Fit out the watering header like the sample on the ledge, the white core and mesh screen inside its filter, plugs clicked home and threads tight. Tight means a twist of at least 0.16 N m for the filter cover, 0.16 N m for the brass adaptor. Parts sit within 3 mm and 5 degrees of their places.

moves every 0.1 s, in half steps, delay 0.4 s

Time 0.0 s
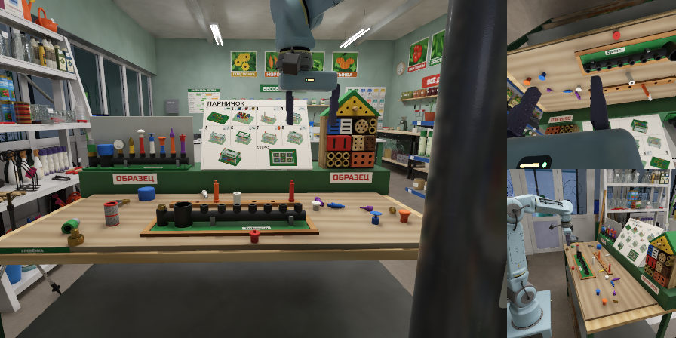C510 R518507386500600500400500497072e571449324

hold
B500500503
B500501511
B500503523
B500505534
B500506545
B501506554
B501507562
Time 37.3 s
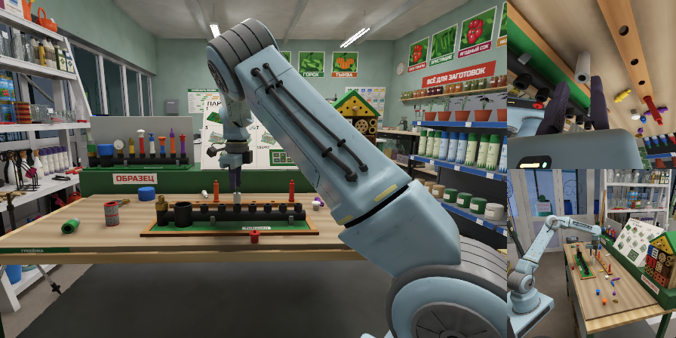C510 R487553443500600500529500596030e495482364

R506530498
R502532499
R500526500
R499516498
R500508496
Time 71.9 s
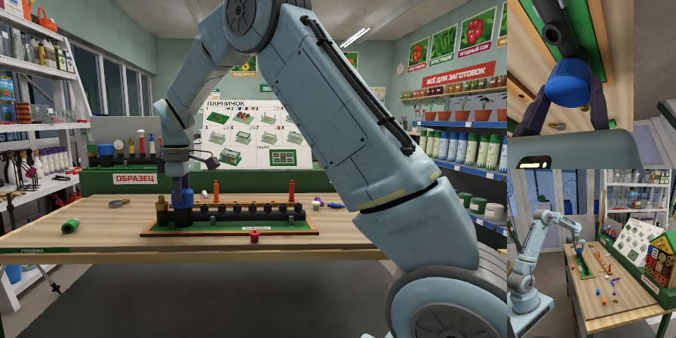C510 R453553409500600500493500400052e503470352

R482502515500604500500
R485502521500614500500
R490502523500614500500
R495502526500614500500
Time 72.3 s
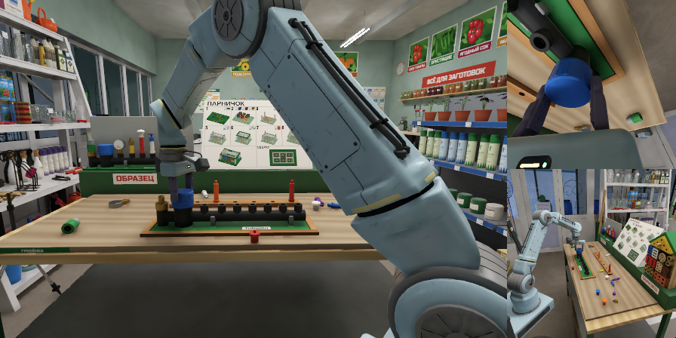C510 R451553409500600500458500409052e500471350

R499502526500614500500e461530494
R504502526500614500500e461530494
R510502526500616500500e466528496
R516502524498616501500e470526495
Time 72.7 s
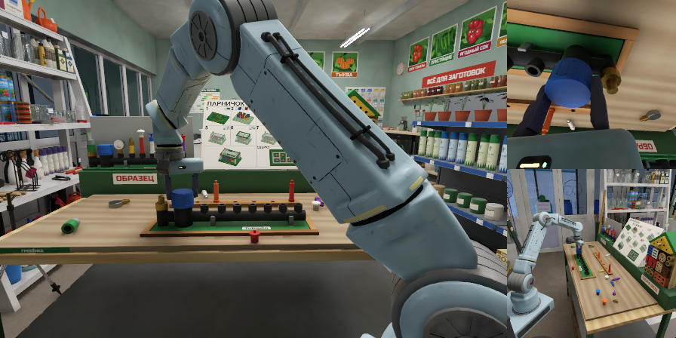C510 R448553413500600500404500472052e492476349

R519502521498616501500
R523502515500616500500
R525502509500612500500
R526502505498616501500
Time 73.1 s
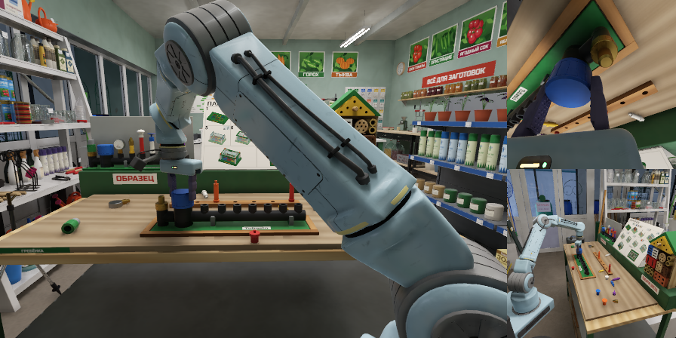C510 R448553418500600500411500546052e485482347

R524502501498606501500
R518502497500580500500
R510500498500550500500
R504500500500524500500
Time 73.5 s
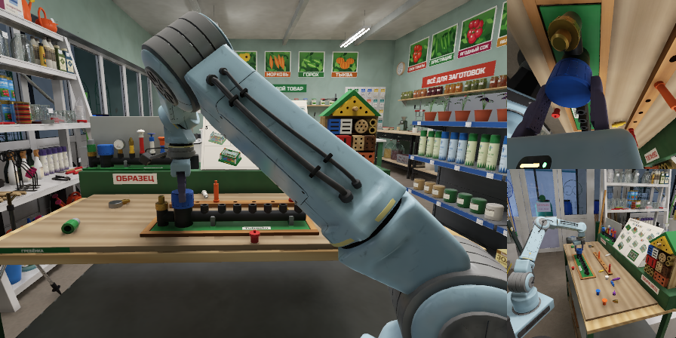C510 R453554421500600500489500599052e478487345

hold
R501500502
hold
R500500500500500500500
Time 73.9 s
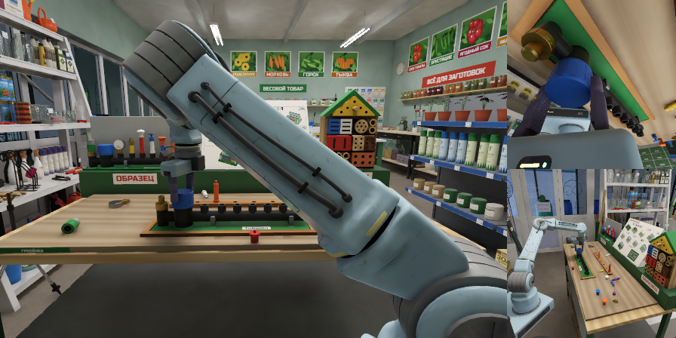C510 R457554421500600501540499592052e474490341

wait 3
R501500502500500500510
R501498504
R502490506
R500486506500496500500
R494488507500472500500
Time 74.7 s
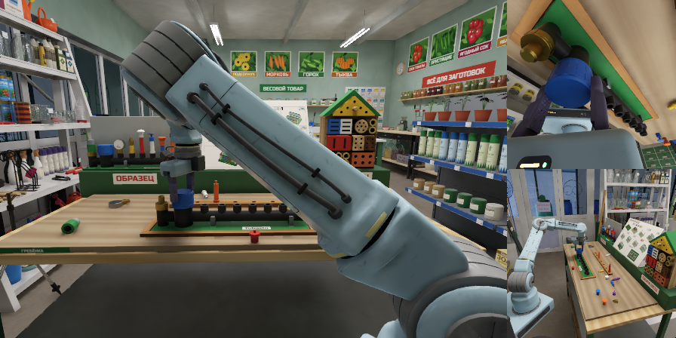C510 R457554421500600501542499591052e474491341

R488496507500444500500
R480498504500418500500
R472500500500402500500
R470500495498394501500
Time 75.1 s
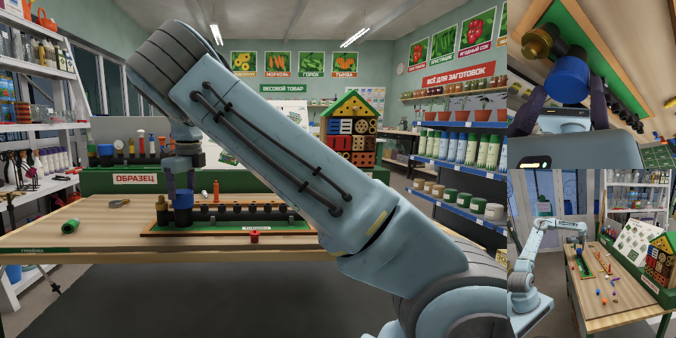C510 R457552422500600501538499592062e475490342

R475500491500392500500
R477498485500392500500
R479498478500394500500
R484500476500394500500e519480499
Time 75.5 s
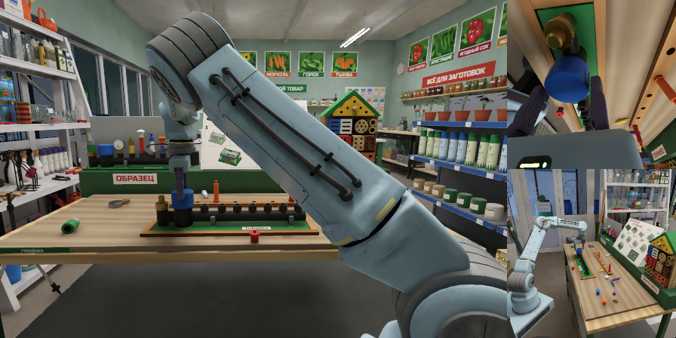C510 R453551423500600501484499599062e479486346

R490500474500394500500e520480496
R496502474500394500500
R502500471500394500500
R506500472500394500500
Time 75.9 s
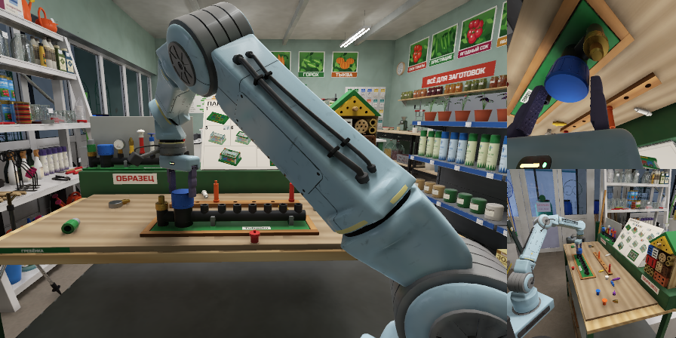C510 R447551419500600500411500547062e485482348

R511500474500392500500
R517500478500394500500
R521498481500394500500
R525500486500392500500
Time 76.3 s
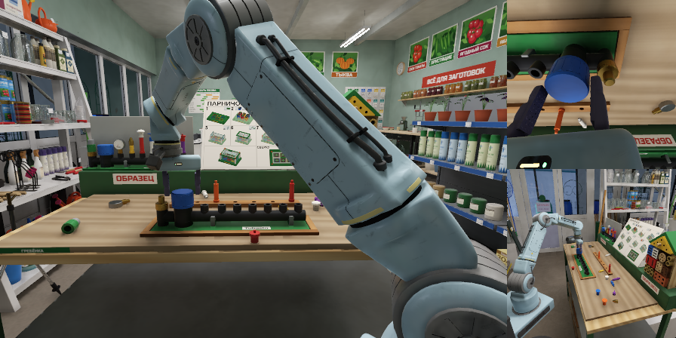C510 R447551412500600500406500467062e491477348

R527500492501394502500
R529500497501394502500
R529500502500392500500
R527500509500394500500e527492513
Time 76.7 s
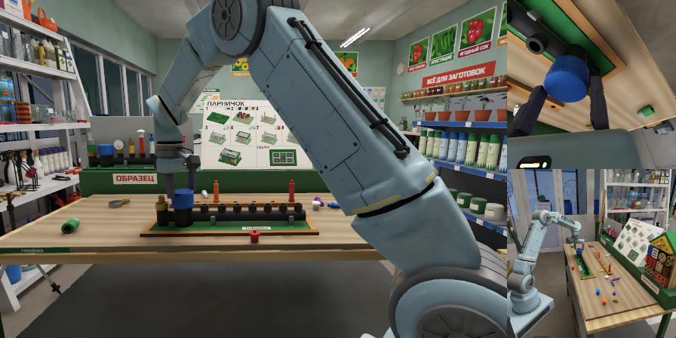C510 R451551408500600500459500409062e499471350

R524500512500398500500e524496517
R519500516500400500500
R517500521500398500500
R512500525500396500500
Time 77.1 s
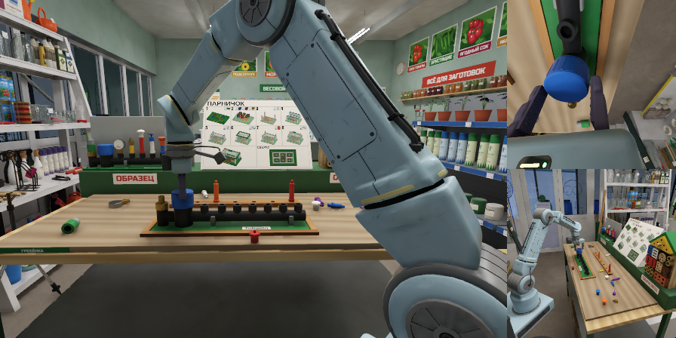C510 R457551408500600500539500408062e508467353

R508500525500398500500
R503500525500408500500
R499500520500424500500
R496506512500454500500
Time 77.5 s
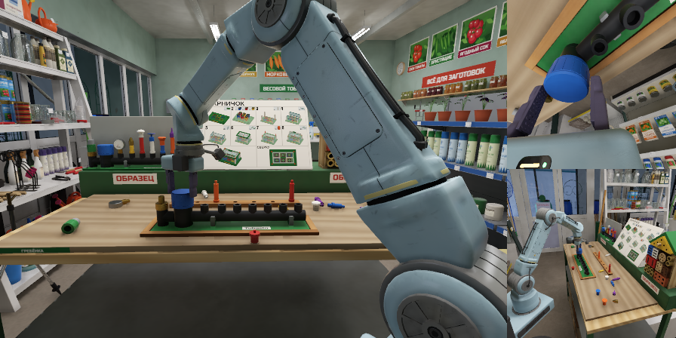C510 R461551412500600500592500461062e513467357

R495516504500482500500
R494516500
R495506498500500500480
hold
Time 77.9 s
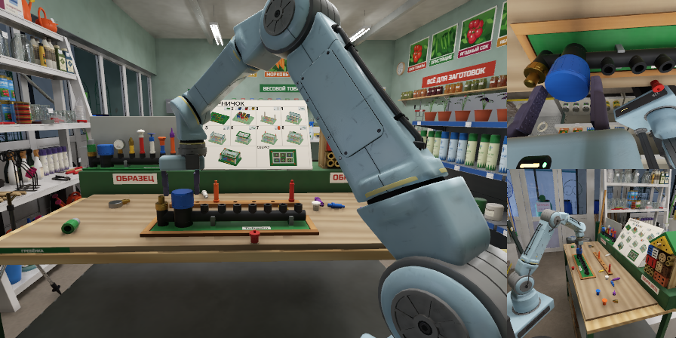C510 R461551417500600500597500523062e516469364

hold
hold
hold
hold
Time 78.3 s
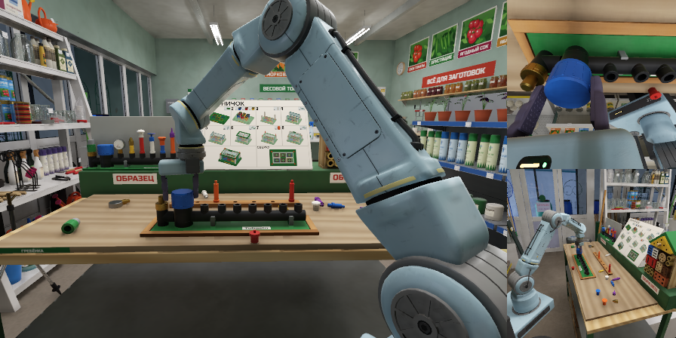C510 R461554417500600500596500527056e516470365

hold
hold
R500500494500528500500
R501502487500558500500
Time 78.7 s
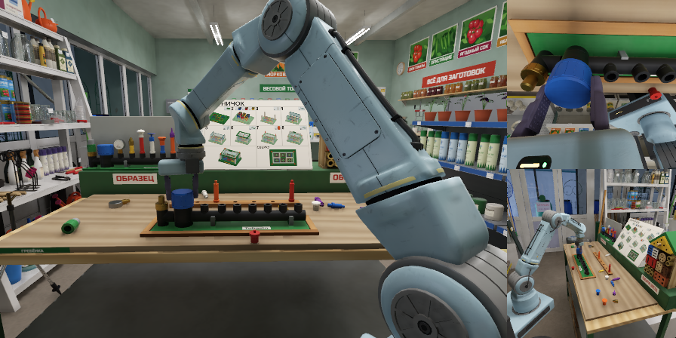C510 R460554417500600500596500527052e516471365

R498502484500580500500
R496502480500594500500
R490502480500604500500
R486502482500606500500e471498469
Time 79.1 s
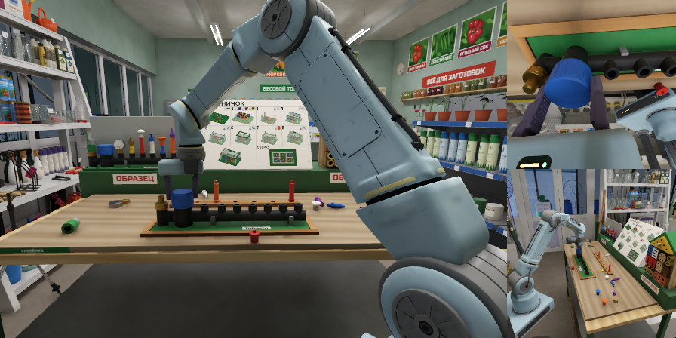C510 R461554416500600500599500512052e515470365

R483502485500604500500
R480502488500604500500
R478502494500606500500
R477502496500610500500
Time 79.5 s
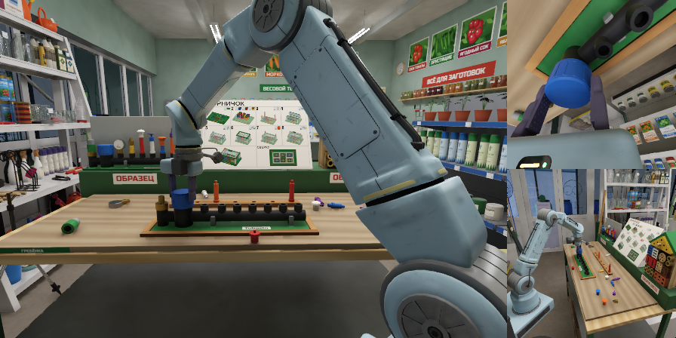C510 R459554412500600500583500444052e512468359

R477502502500608500500
R477502507500610500500
R479502512500612500500
R481502518500616500500e454524488
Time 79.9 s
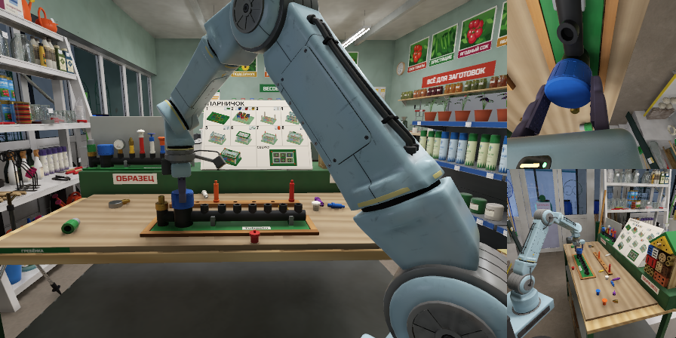C510 R455554409500600500517500401052e506469353

R485502521500616500500
R489502526500616500500
R495502526500616500500
R500502528500614500500
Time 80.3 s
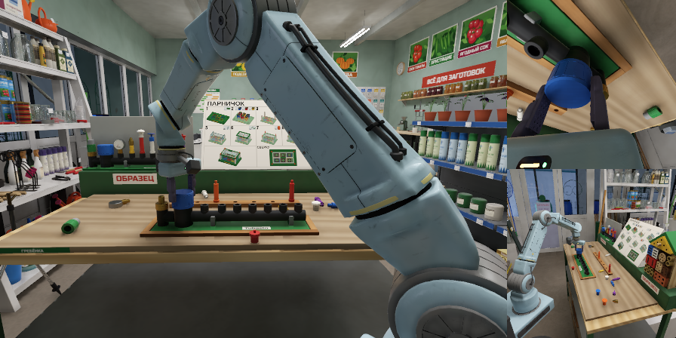C510 R450554410500600500438500422052e498472350

R506502528500614500500
R512502525500614500500
R515502522500614500500
R520502518500616500500e467528492
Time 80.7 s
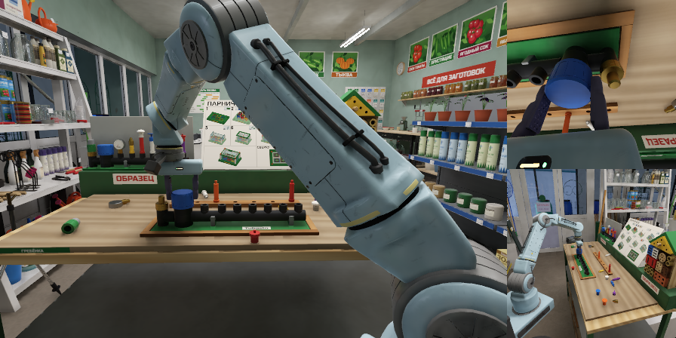C510 R447554415500600500400500498052e489478348

R523502515500616500500e467528487
R525502509500616500500e469526486
R526502505500612500500e470524484
R523502499498604501500e472524483
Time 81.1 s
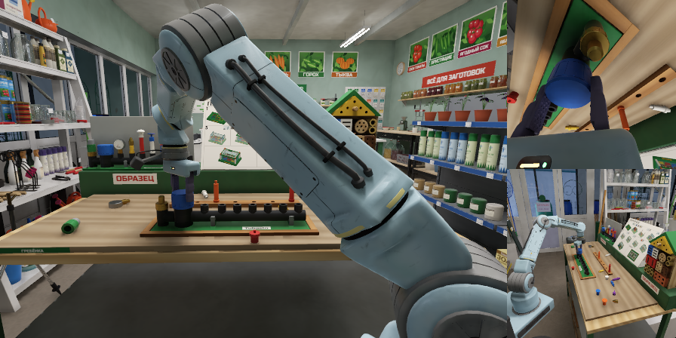C510 R450554420500600500434500575052e483483347

R518502497500582500500
R508500499500542500500
R503500501500512500500
hold
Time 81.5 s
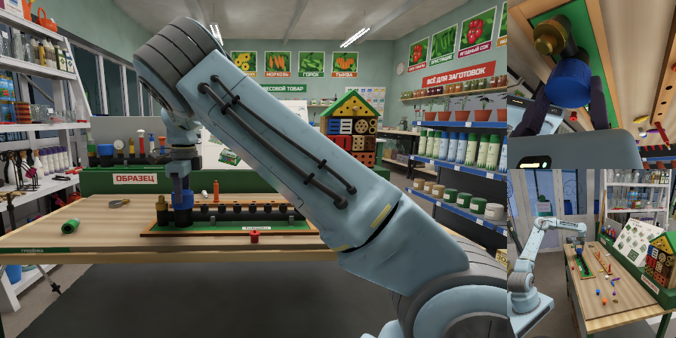C510 R455554421500600500514499599052e476489344

hold
R500500500500500500500
hold
hold
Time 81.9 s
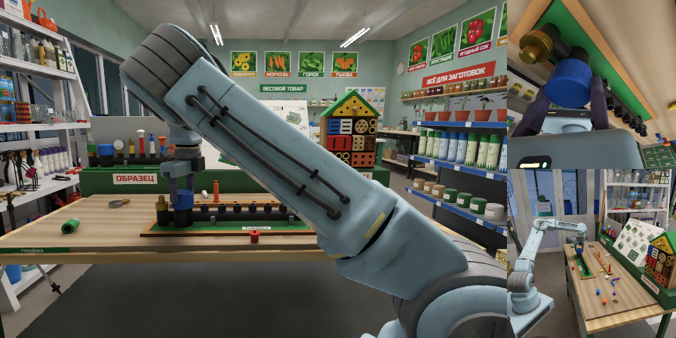C510 R457554421500600501542499591052e473491341

hold
R501500502500500500510
R501498504
R502490506
R502480510500494500500
R496478512500472500500
R490484508500446500500
R480500504500420500500
R474500499500404500500
R473498496500396500500
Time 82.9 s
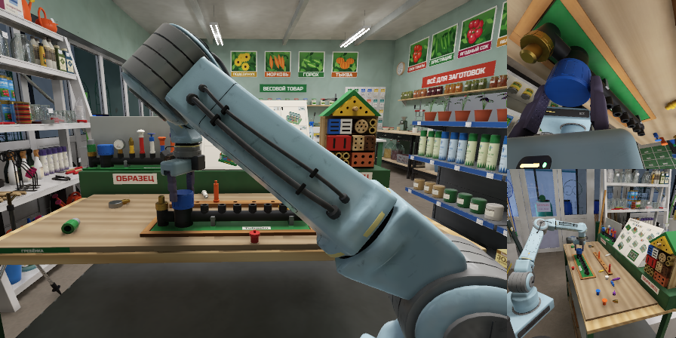C510 R457552422501600501538499593059e474491342

R473500491500396500500
R477500485500394500500
R479500480500394500500e520482503
R484498476500396500500e520482501
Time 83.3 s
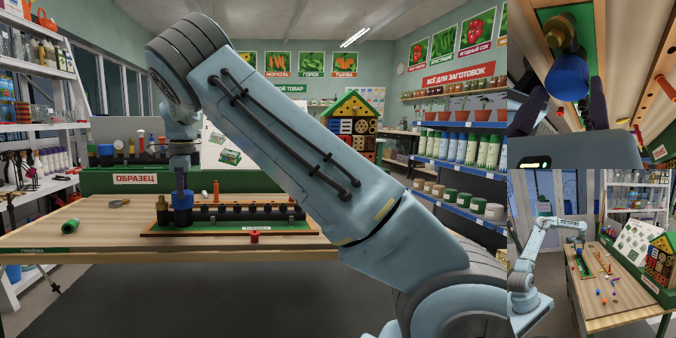C510 R452551422500600500476500597062e479487346

R488500475500396500500e523478499
R495500472500394500500
R500500472500394500500
R505500474500396500500
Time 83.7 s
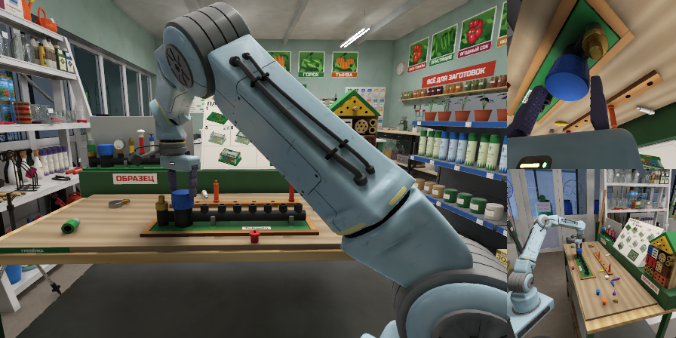C510 R447551419500600500413500550062e484482348

R511500474500394500500
R517500476500394500500
R520500479500394500500
R524500484500394500500
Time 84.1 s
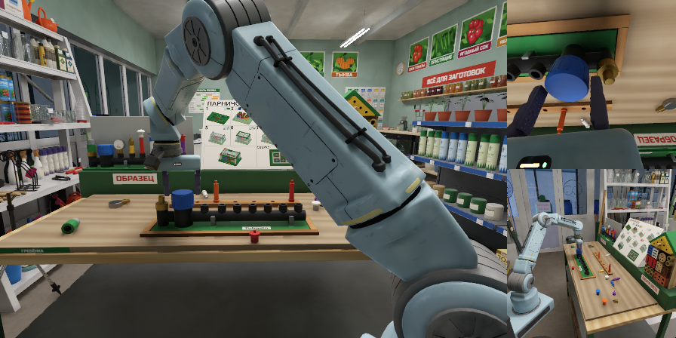C510 R447551413500600500404500472062e490477348

R526500490500394500500
R528500495500394500500
R529500502500394500500
R526498507500394500500e528490512
